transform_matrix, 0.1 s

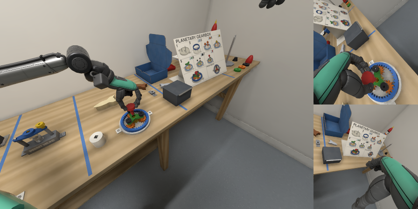R 520 -141 388, 0 1 -100, 99 16 1, 96, tips 15 -12 123, 21 106 124, 4 106 125, -13 107 122, -28 104 102. L 483 224 106, -5 7 -100, -78 62 8, 29, tips 15 -23 124, 24 -66 125, 7 -69 125, -10 -43 56, -22 -42 51. Base. Camera 205 24 384, 72 23 -66, 25 -97 -7
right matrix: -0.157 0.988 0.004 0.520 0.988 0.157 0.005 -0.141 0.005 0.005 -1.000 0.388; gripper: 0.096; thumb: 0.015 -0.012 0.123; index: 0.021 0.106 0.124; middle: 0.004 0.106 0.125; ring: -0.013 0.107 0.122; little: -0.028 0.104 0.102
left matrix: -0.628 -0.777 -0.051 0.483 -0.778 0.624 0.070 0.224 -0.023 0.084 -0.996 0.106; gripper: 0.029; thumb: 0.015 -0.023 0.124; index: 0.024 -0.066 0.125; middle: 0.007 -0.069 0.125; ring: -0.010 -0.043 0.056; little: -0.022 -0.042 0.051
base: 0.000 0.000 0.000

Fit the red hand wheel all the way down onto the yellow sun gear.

right matrix: -0.157 0.988 0.004 0.521 0.988 0.157 0.006 -0.141 0.005 0.005 -1.000 0.387
left matrix: -0.628 -0.777 -0.050 0.483 -0.778 0.624 0.070 0.225 -0.023 0.083 -0.996 0.099; gripper: 0.014; thumb: 0.017 -0.045 0.118; index: 0.022 -0.056 0.122; middle: 0.006 -0.058 0.121; ring: -0.011 -0.043 0.056; little: -0.021 -0.041 0.051
